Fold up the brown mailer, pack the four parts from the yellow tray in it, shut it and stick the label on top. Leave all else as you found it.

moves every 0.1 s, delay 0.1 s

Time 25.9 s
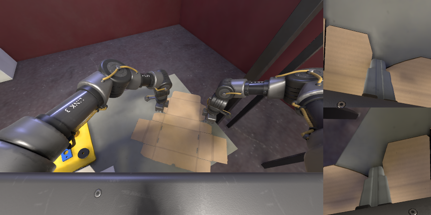C556 R572672336500600500475500403000e615567311 L500672355500600500525500597000e460568323 E500556

R506482501 L496482503
R503471501 L497471502
R501465500e507475500 L498465500
R499465500 L500466499
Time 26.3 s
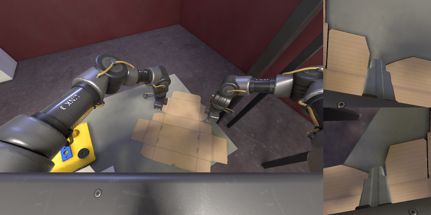C556 R574666336500600500475500403000e618563310 L498666356500600500525500597000e456564324 E500556

R500472499 L500472499
R500484500 L500483500
R501494500
hold
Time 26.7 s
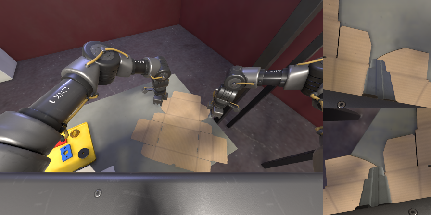C556 R574655336500600501475501403000e620556310 L498655356500600500525500597000e454556326 E500556

hold
hold
R499498499 L500498499
R499491499e499491500 L500491500e500490500
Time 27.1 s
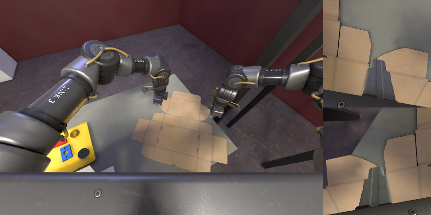C556 R574655336500600500475500403000e620556310 L498655356500600500525500597000e453556326 E500556

R500482500e500482500 L500482500e500481500
R500474500e500475500 L500474500e500474500
R500471499e501474500 L500471499e499472500
R500474500e500477500 L500474500e499476500
